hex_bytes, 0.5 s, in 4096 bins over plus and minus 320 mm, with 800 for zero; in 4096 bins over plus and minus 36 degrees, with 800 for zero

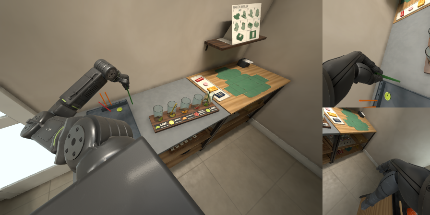R 508 275 -160, 0 100 0, 76 0 64, 81, tips 13 -10 103, 18 89 104, 3 90 105, -11 90 102, -24 88 86. L -212 409 532, -5 100 6, -26 4 -97, 0, tips 12 -31 105, 20 -43 106, 5 -41 106, -8 -35 51, -18 -34 46. Base. Head 50 48. Camera 1586, 0 74 67, 100 0 0

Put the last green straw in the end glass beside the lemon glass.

7FF802801800800800000800800800800800800800800800800800800800800800B1E7477868477DDDD0FFF800800800800800800800800800800800800800800800800800800800800
